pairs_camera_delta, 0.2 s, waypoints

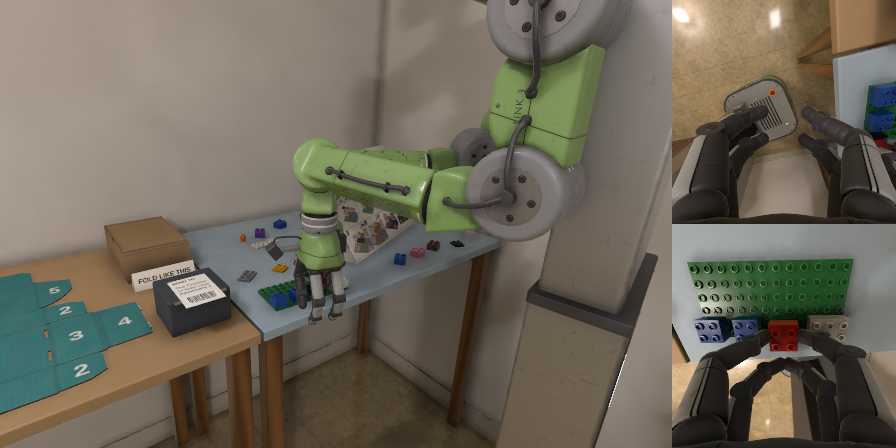R -34 124 895, -5 94 33, 82 -15 56, 25, tips 19 -20 146, 18 20 146, -18 5 145, -18 -5 145. L -33 149 710, -4 94 34, -40 -32 86, 36, tips 19 26 147, 18 -26 146, -18 -26 146, -18 26 147. Base. Camera 467, 3 -94 -34

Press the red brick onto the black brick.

R: position x=+0 y=+6 z=+2 rotation rx=+0.0 ry=+0.1 rz=-0.1 grip=-15 thumb thumb_x=+0 thumb_y=+27 thumb_z=-13 index index_x=+0 index_y=-39 index_z=-22 middle middle_x=+0 middle_y=-34 middle_z=-25 ring ring_x=+0 ring_y=+34 ring_z=-25 | L: position x=+0 y=+0 z=+0 grip=+1 thumb thumb_x=+0 thumb_y=+0 thumb_z=+0 index index_x=+0 index_y=+0 index_z=+0 middle middle_x=+0 middle_y=+0 middle_z=+1 ring ring_x=+0 ring_y=+0 ring_z=+0 | base forward=+0 left=+0 turn_left=+0.0
